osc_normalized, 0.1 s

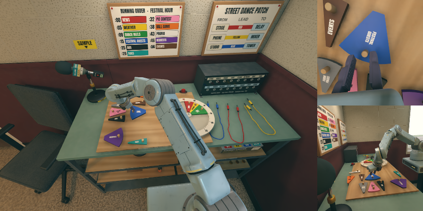R 641 289 68, 21 -37 -90, -87 -50 0, 28. Camera 21 177 703, 71 -7 -71, -9 -100 0

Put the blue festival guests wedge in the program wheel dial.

[0.006, -0.002, -0.016, 0.000, 0.000, 0.000, 0.23]
